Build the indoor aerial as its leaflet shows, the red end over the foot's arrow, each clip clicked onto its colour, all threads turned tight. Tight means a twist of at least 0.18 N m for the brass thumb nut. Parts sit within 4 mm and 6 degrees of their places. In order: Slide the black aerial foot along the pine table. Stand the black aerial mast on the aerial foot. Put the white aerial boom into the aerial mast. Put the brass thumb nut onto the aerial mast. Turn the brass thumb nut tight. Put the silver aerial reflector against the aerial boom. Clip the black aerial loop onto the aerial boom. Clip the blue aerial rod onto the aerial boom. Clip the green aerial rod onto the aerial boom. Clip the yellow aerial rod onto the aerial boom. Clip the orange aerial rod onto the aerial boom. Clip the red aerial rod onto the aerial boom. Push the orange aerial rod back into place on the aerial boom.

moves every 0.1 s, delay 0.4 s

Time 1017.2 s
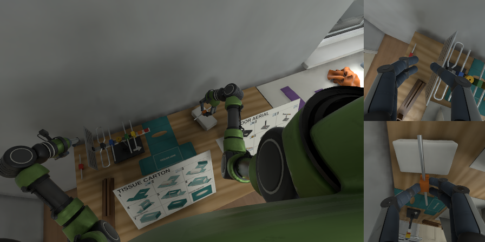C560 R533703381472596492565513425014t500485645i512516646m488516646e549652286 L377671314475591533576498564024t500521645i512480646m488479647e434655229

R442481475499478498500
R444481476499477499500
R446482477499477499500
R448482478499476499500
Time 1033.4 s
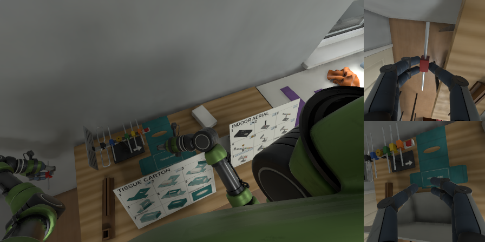C560 R484674317465588532592525531024t500479645i512520646m488520646e563649233 L330709294492600497593509536014t500516645i512484646m488485646e393637249

L549456531507494512500
L553458530507494509500
L555460529507494506500
L556463528507495504500
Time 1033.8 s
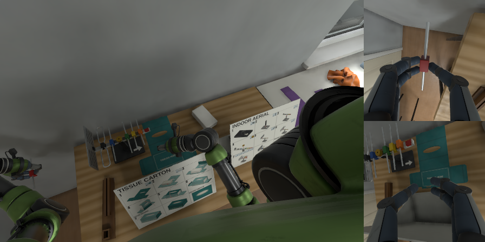C560 R484674316465588532592525531024t500479645i512520646m488520646e564649232 L324697294479598501588519543014t500516645i512484646m488485646e400642245

L558465527507495502500
L561470525506497500500
L563475523506498498500
L566482520504499496500
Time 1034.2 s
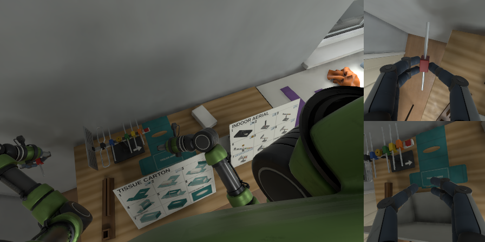C560 R484674316465588532592525531024t500479645i512520646m488520646e563649232 L339682304465593507582527551014t500516645i512484646m488485646e413648243

L567487518503500494500
L569492515501501493500
L570497513500502492500
L571500510499503492500
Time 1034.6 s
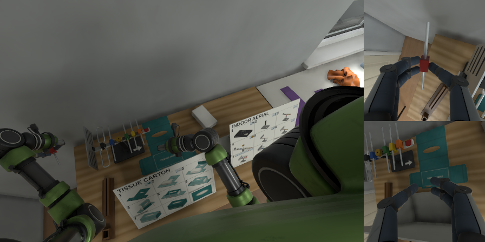C560 R484674316465588532592525531024t500479645i512520646m488520646e563649232 L360670313462592512578525557014t500516645i512484646m488485646e423651241

L571503508498504492500
L571504506497505492500
L571504504496505492500
L571504503495506492500
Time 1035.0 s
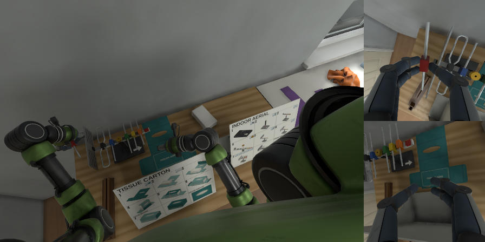C560 R484674316465588532592525531024t500479645i512520646m488520646e563649232 L383667319469594514580518557014t500516645i512484646m488485646e430653239

L571504502495507492500
L571504502494508492500
L571505502494508493500
L569508506492508493500
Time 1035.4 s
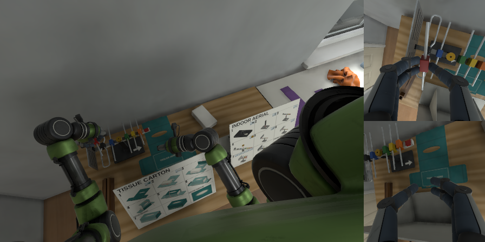C560 R484674316465588532592525531024t500479645i512520646m488520646e563649232 L406668321477597512584513553014t500516645i512484646m488485646e436654237

L566512513490508494500
L554516528491506495500
L539520543494504497500
L522522556497502498500
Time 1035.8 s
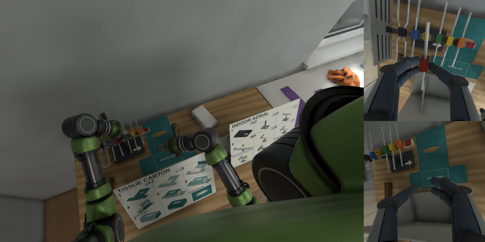C560 R484674317465588532592525531024t500479645i512520646m488520646e563649232 L430670322486599507589509545014t500516645i512484646m488485646e439654236

L510523560
L503524551
L500524536
L499519520
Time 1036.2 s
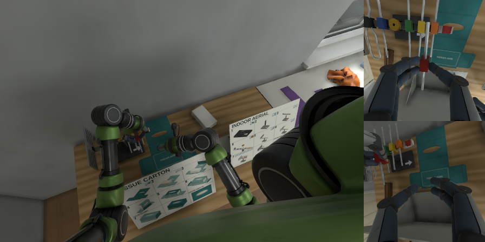C560 R483674317465588532592525531024t500479645i512520646m488520646e563649232 L448674327491600498592509538014t500516645i512484646m488485646e441652245

L499511508t500494498i500506498m500507497
L499505502
hold
hold
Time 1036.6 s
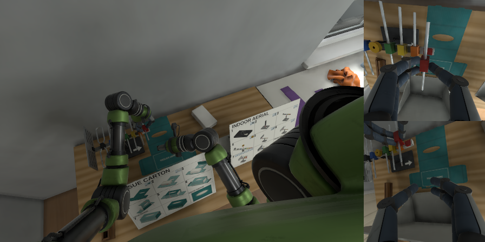C560 R484674316465588532592525531024t500479645i512520646m488520646e563649232 L452683346492600496593509536014t500516645i512484646m488485646e441648258

hold
hold
hold
hold
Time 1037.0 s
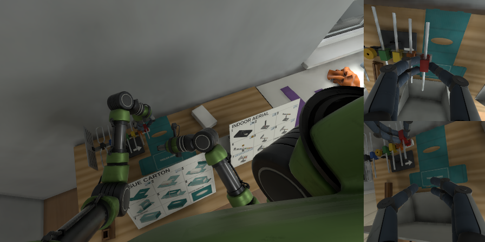C560 R484674316465588532592525531024t500479645i512520646m488520646e563649232 L452686349492600497593508536014t500516645i512485646m488485646e441647260

R499499498
L500499499
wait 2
L499503499501500499500
L499508498
L499511497
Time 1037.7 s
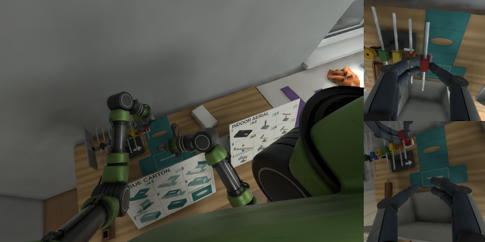C560 R483674316465588532592525531024t500479645i512520646m488520646e563649232 L452687349492600497593508536014t500516645i512485646m488485646e441647260

L499511498
L500508499
L500505499
hold
hold
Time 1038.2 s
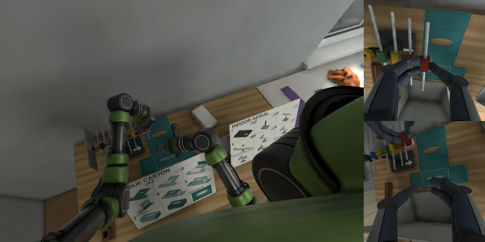C560 R483674316465588532592525531024t500479645i512520646m488520646e563649232 L452688349493600497593507536014t500516645i512485646m488485646e441648259

hold
Lt500495499i500505499m500504499
Lt500498500i500502500m500502500
Lt500501500i500499500m500499500
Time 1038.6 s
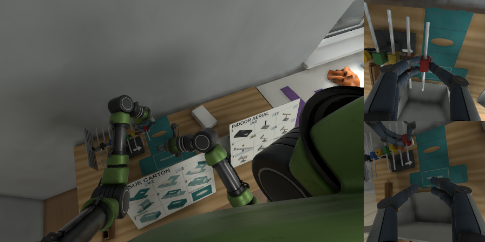C560 R483674316465588532592525531024t500479645i512520646m488520646e563649232 L452691349493600497593507536014t500516645i512485646m488485646e441648258

Lt500502500i500497500m500498500
Lt500503499i500497499m500497499
Li500497500m500498500
Li500499500m500498500
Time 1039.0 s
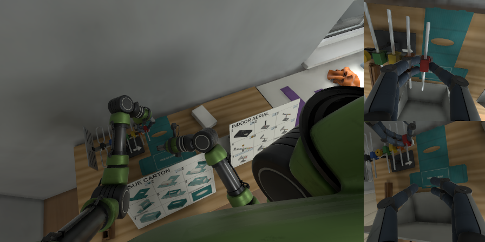C560 R483674316465588532592525531024t500479645i512520646m488520646e563649232 L452691349493600498593507536015t500517646i512484646m488485646e441648258

Lt500501500i500499500
L500499499500500499500i500499500m500498500
L500494499502500496500t500501501m500498501
L501489500503499493500
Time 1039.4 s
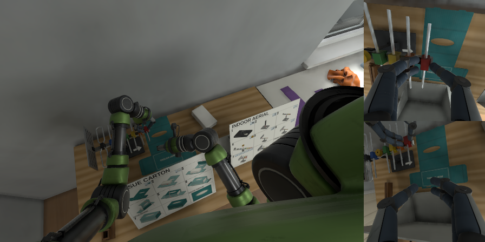C560 R483674316465588532592525531024t500479645i512520646m488520646e563649232 L452691349493600498593507536020t500519645i512482646m488483646e441648258

L504487501504498490500
L508490503504498490500
L511496504503499492500
L512502504
